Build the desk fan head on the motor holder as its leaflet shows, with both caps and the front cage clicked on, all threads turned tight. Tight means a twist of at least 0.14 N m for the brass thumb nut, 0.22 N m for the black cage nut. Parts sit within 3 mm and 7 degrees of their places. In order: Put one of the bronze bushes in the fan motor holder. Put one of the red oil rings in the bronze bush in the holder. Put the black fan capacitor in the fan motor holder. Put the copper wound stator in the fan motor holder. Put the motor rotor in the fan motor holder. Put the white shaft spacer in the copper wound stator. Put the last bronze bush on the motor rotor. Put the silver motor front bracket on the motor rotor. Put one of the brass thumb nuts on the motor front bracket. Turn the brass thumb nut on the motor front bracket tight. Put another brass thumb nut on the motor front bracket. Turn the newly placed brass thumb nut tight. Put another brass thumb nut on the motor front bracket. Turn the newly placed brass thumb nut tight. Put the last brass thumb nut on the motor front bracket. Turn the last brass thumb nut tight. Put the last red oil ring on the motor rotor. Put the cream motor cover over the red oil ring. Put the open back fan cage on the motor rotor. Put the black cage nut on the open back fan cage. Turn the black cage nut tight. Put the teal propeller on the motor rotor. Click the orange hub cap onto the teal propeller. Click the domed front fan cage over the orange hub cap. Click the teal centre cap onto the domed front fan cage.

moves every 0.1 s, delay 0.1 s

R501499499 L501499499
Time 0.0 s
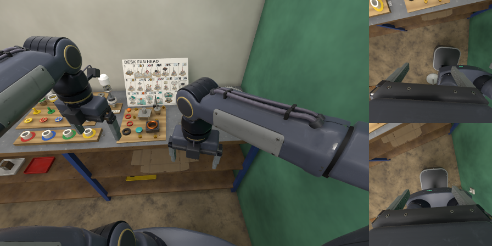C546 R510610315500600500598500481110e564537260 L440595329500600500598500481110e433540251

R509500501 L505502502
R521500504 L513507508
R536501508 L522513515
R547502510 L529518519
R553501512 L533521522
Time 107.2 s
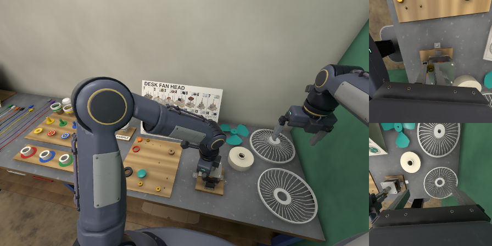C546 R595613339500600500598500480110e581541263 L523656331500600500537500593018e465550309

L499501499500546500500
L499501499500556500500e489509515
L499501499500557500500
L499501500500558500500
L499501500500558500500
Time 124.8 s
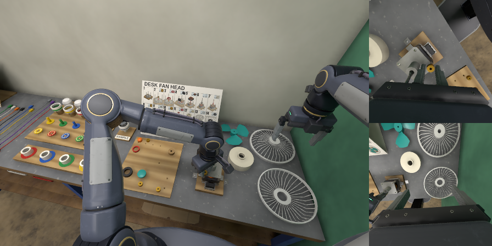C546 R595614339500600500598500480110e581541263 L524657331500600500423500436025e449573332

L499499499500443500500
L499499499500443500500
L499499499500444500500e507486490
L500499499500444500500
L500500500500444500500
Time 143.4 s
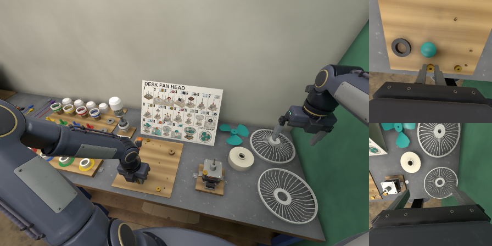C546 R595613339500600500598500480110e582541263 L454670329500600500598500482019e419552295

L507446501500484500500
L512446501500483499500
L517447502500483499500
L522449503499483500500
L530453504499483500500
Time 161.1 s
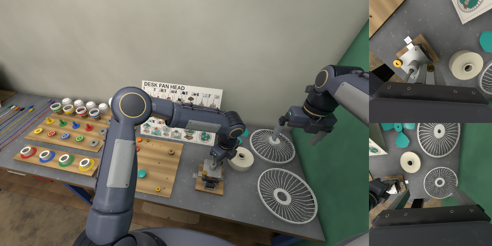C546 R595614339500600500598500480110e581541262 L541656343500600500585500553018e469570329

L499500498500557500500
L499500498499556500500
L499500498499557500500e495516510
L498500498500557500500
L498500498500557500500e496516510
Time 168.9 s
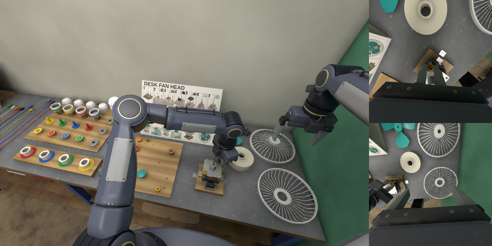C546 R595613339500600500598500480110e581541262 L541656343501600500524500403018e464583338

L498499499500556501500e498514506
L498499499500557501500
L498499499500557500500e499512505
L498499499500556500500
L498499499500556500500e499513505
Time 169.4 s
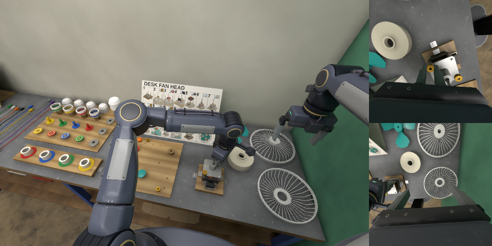C546 R595613339500600500598500480110e581541262 L541656342500600500428500430018e463590341

L498499499500557500500
L498499499500557500500e500513504
L498499500500557500500
L499499500500556500500e501511503
L499499500500557500500
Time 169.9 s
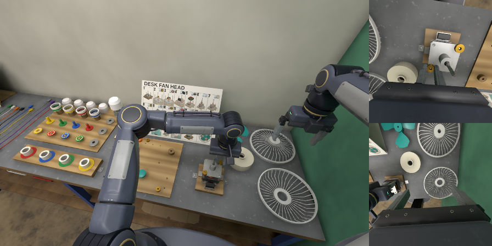C546 R595613339500600500598500480110e581541262 L541656342500600500404500527018e462595343

L499499500500557500500e500510503
L499499499500554500510
L499499499500534500507
hold
hold
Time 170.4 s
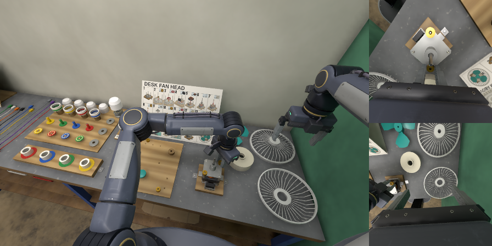C546 R595614339500600500598500480110e581541262 L541656343500600500454500589027e463599344

L499500499500496500500
L499500499500478500500e500501500
L499500499501459500500
L500499499501449500500e500493498
L500498499500447500500
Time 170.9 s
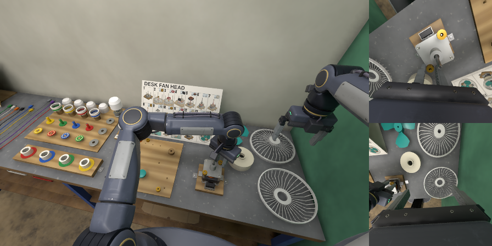C546 R595613339500600500598500480110e581541262 L541656343500600500423499564025e463598344

L499499499500446499500e500493498
L499500500500447500500
L499500499500447500500e500493498
L499499499500446500500
L499499499500446500500
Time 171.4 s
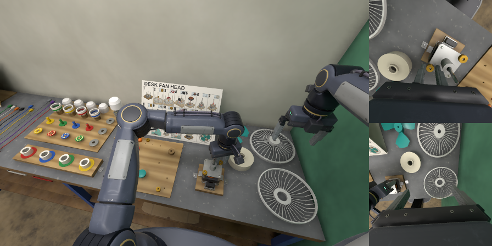C546 R595613339500600500598500480110e581541262 L541657342500600500404500471025e463594342

L500499499500447500500e501490496
L500499499500447500500
L499499500500447500500e501492497
L499499500500447500500
L499499499500446500500
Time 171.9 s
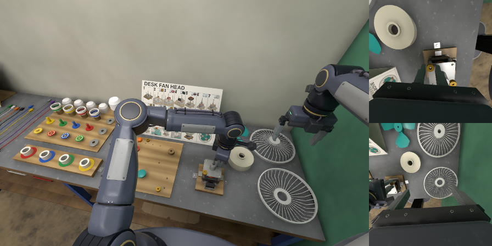C546 R595613339500600500598500480110e581541262 L541656343500600500470500405025e463588340

L499499499500446500500e502489495
L499499499500447500500
L499499499500446500500e502490495
L500499499500447500500
L499500499500446500500e503489494
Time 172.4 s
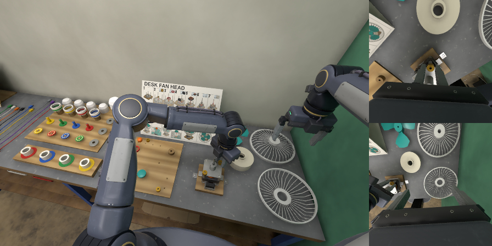C546 R595613339500600500598500480110e581541262 L541656343500600500564500423025e464582337

L499499499500447500500
L499499499500447500500e503489493
L500499499501447500500
L499499499500448500500e504489493
L499499499500449500500
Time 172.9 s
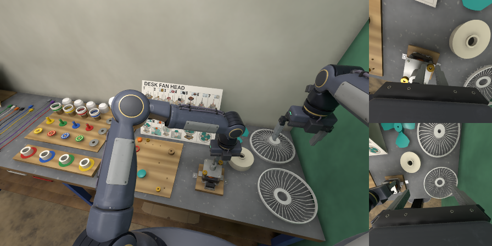C546 R595613339500600500598500480110e581541262 L541656343500600500600500509025e467575333

L499500500500468499500
L499499500500488500500
L499499499500498500500
L500499499500500500476
hold
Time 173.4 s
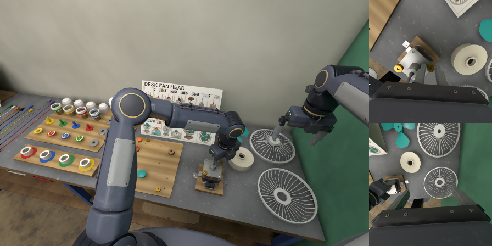C546 R595614339500600500598500480110e581541262 L541656343500600500589500546025e468572331

hold
hold
hold
hold
L499500499500522500500e496508505
L499500499500544500500
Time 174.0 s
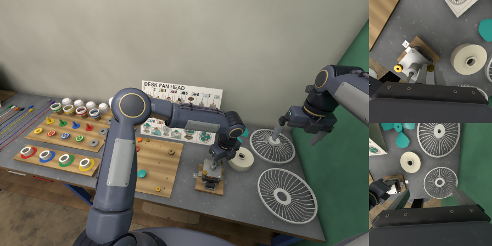C546 R595613339500600500598500480110e581541262 L541656343500600500590500543018e468572331

L499500499500552500500e495513509
L499500499500552500500
L499500499500552500500e495514509
L498500499500553500500
L498500499500553500500
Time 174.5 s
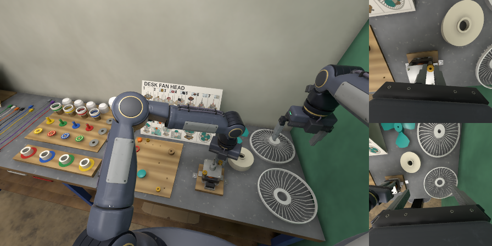C546 R595613339500600500598500480110e581541262 L541656343500600500588500452018e465578335

L498500499500553500500e496514508
L498500499500553500500
L498500499500553500500e497514507
L498500499500552500500
L498500499500553500500e498514506
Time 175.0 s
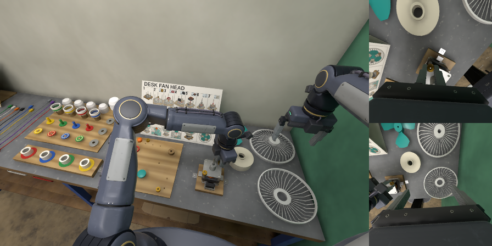C546 R595614339500600500598500480110e581541262 L541656343500600500510500401018e464585339

L498500499500553500500
L498500499500552500500
L498500499500553500500e499513505
L498500499500553500500
L498500499500553500500e500512504
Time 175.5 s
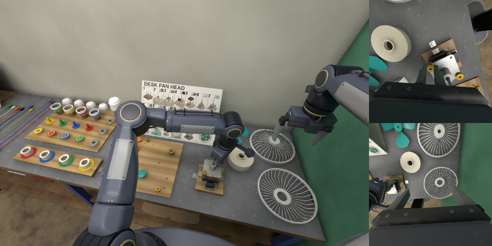C546 R595613339500600500598500480110e581541262 L541656343500600500423500436018e463591341

L498500499500552500500
L498500499500552500500e500510503
L498500499500554500500e500512504
L499500499500554500500
L499500499500549500500e500508502
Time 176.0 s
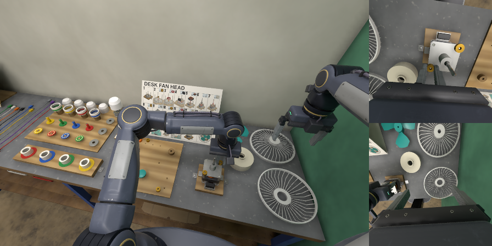C546 R595613339500600500598500480110e581541262 L541657342500600500403500525018e462596343

L499500499500533500500
hold
hold
hold
L499500499501524500500e500507502
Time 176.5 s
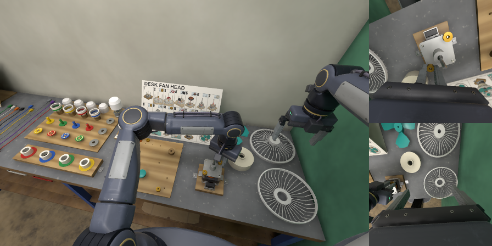C546 R595613339500600500598500480110e581541262 L541656343500600500419500558018e463598343

L499500499500542500500
L499500499500532500500
hold
hold
hold
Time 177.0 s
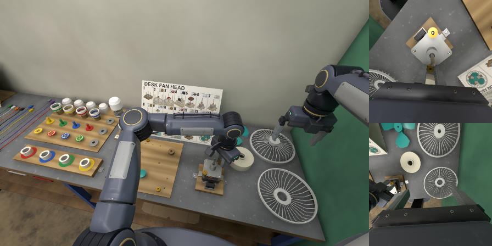C546 R595613339500600500598500480110e581541262 L541656343500600500448500585019e463600344

L499500499500501500510
L499500499500501500506
hold
hold
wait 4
L500499500500477500500e500500500
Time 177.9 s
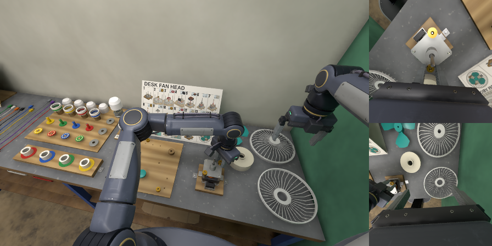C546 R595613339500600500598500480110e581541262 L541657342500600500448500586025e463600344

L500499500500454500500
L499499499500444500500
L499499499500444500500e499492498
L499499499501442500500
L499499499501444500500e500491497
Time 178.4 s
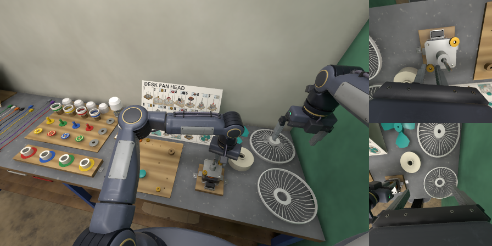C546 R595613339500600500598500480110e581541262 L541657343500600500404500528025e463597343

L499499499500444499500
L499499499500443499500e500492497
L500499499500444500500
L500497499500446500500
L499486500500461500500e500487495
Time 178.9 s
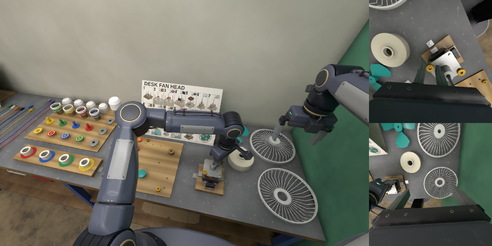C546 R595613339500600500598500480110e581541262 L541656342500600500427500432025e463591341

L499472499500478500500e499486495
L499461499500485500500e500483493
L499457499500486500500
L494462498500487500500
L487469495500487500509
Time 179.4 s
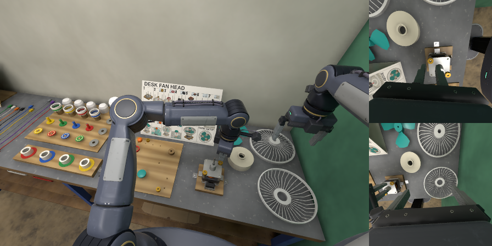C546 R595613339500600500598500480110e581541262 L541642343500600500466500406025e463582337

L471479491500486500500
L456485487500483500500e457483488
L446491484500481500500e448483484
L446495483499482500500e449483478
L445498483499481500500e448482472
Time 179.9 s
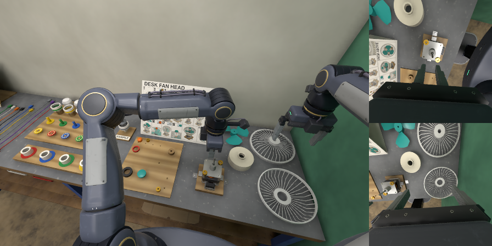C546 R595613339500600500598500480110e581541262 L524631338500600501495501400025e446572331

L445500483500481500500e450483467
L445503483500481501500
L447508484499482501500
L449517485499481500500
L453526485500481500500e469492459
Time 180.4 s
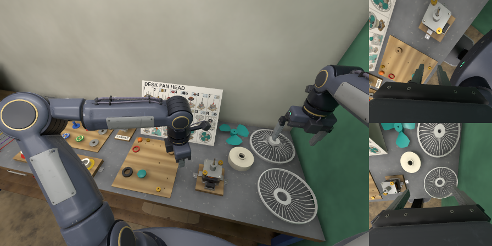C546 R595614339500600500598500480110e582541263 L496632329500600500529500404034e420562311

L461535487500481500500e478498472
L468543490499481500500
L477549493499481500500
L485551495500481500500e498512516
L492547496501484500500e501517525
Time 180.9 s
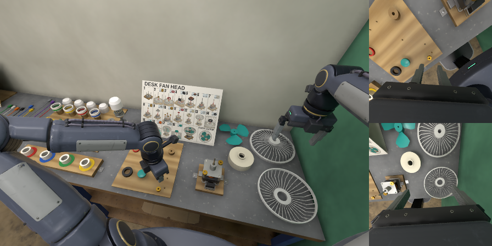C546 R595613339500600500598500480110e582541263 L477652324500600500561499420034e410561299

L496538497500487500500e503518525
L498526498
L500513499
L500505499501500500500
L500501500
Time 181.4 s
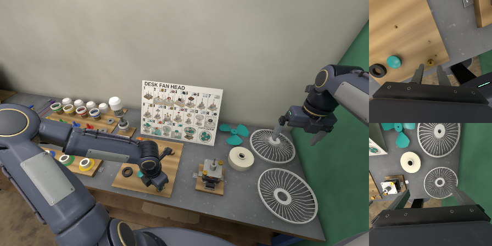C546 R595613339500600500598500480110e582541263 L474670322500600499574499433034e411568309

hold
hold
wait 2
L500509499
L501518499
L501519499
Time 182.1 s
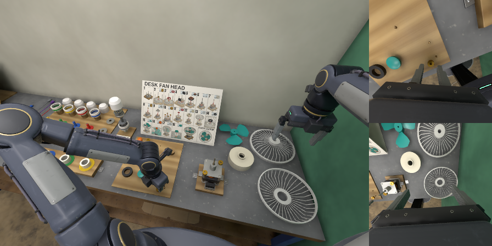C546 R595613339500600500598500480110e582541263 L474672323500600500574500433034e411569311

L500512499
L500506499
L500501499
hold
L500499499500500500466
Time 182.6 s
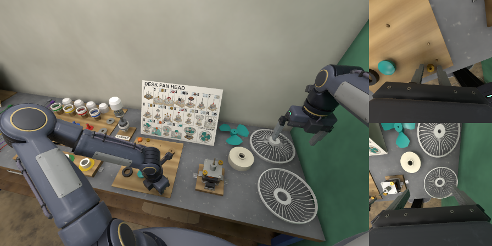C546 R595613339500600500598500480110e582541263 L475678323500600500574500433034e412573315

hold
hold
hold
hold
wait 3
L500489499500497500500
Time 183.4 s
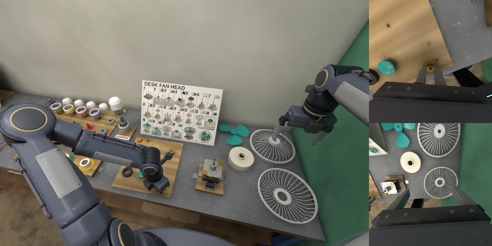C546 R595613339500600500598500480110e582541263 L475678323500600500574500433019e412573315

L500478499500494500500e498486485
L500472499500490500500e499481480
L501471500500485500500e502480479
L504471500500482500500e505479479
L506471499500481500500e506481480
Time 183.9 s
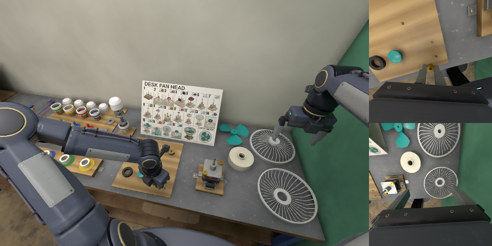C546 R595613339500600500598500480110e582541263 L475666323500600500585500448019e412565307

L508471499500481500500
L509472500500482500500
L513473501500482500500
L515474501500481500500
L518477501500481500500
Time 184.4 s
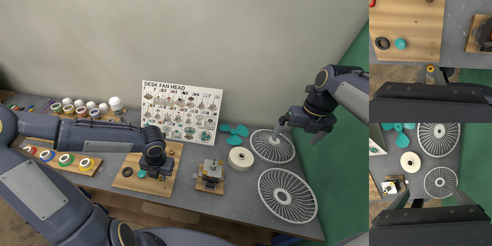C546 R595613339500600500598500480110e582541263 L480651323500600500598500480019e416555298

L521480500500482500500
L524483501500482500500
L526485501500481499500e513502515
L527489501500482499500
L528492501500482500500
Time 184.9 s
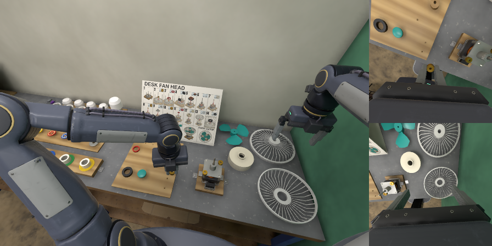C546 R595613339500600500598500480110e581541263 L492642324500600500599500514019e423553300

L529495502500481500500
L529497502500481500500
L529498501500481499500
L529499501501482499500
L529499501501482500500e525505517
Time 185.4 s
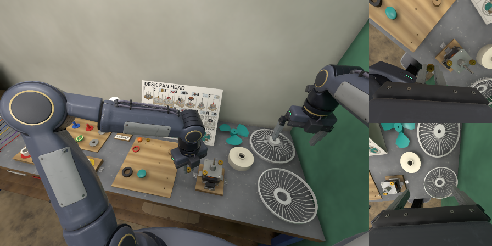C546 R595613339500600500598500480110e581541263 L508640325500600500588500547019e435554310

L530500502500481500500
L529501502500481499500
L529501501500482499500
L529502501500481500500
L529503501500481500500
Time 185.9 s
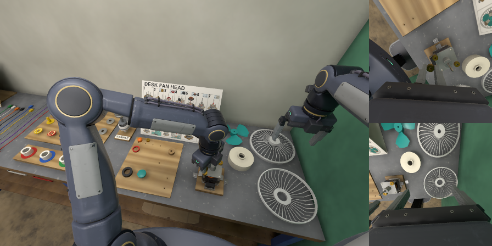C546 R595613339500600500598500480110e581541263 L524641327500600500567500574019e449556317

L528505501501482499500
L527507501501482499500e526508507
L520509501500485500500
L513512501500488500500
L506517500501493499500
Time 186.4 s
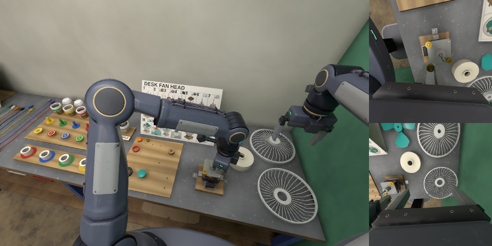C546 R595613339500600500598500480110e581541262 L537645328499600500541501591019e463559321

L501521499
L499518499
L499511499500500500500
L499504499
hold
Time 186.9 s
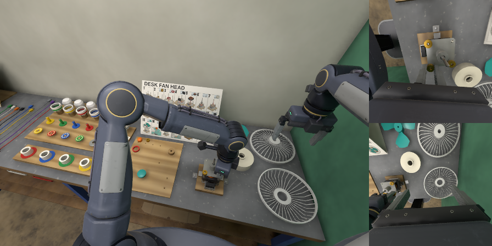C546 R595613339500600500598500480110e581541262 L538653328500600500537500593019e467562323

hold
L499502499
L499504499
L499506499
L499505499
L500503499
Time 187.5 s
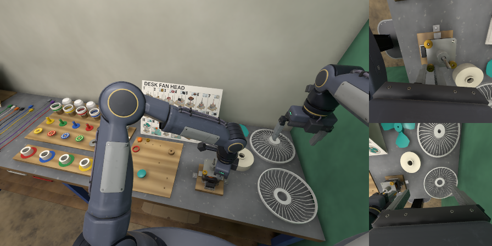C546 R595613339500600500598500480110e581541262 L538655328500600500537500593019e467562323

hold
hold
L499500499500523500500e496509509
L499500499500546500500
L499500499500556500500
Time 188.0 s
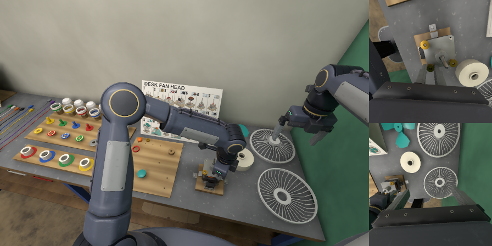C546 R595613339500600500598500480110e581541263 L538656328500600500557500582019e467564325

L499500499500556500500e495517514
L499500499500557500500
L499500499500557500500
L500500499500556500500e496517512
L500500499500558500500
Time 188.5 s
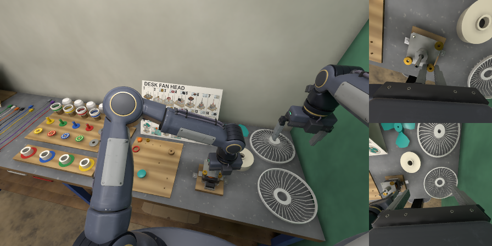C546 R595613339500600500598500480110e581541262 L538656328500600500600500492019e464571331

L500500499500556500500e497518511
L500500499500556500500
L499500499500557500500e498518510
L499500499500558500500
L500500499500556501500e500516508
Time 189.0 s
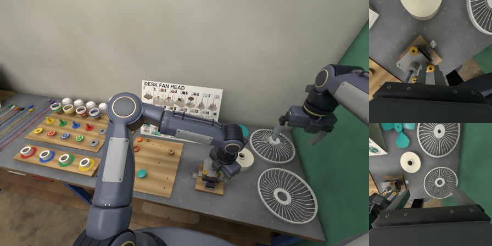C546 R595613339500600500598500480110e581541262 L538656328501600500544500410019e462580336

L500500499500557500500
L500500499500557500500e499517508
L500500499500556500500
L500500499500556500500e499515506
L500500499500558500500
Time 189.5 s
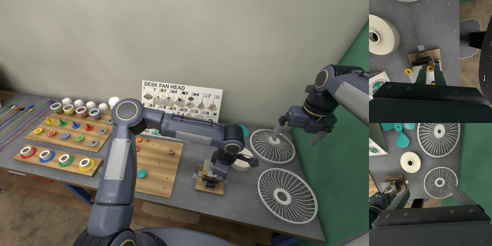C546 R595613339500600500598500480110e581541262 L538656328500600500445500417019e462588340

L500500499500557500500e499516506
L500500499500557500500
L500500499500557500500e500515505
L500500499500558500500
L500500499500557500500e500513504
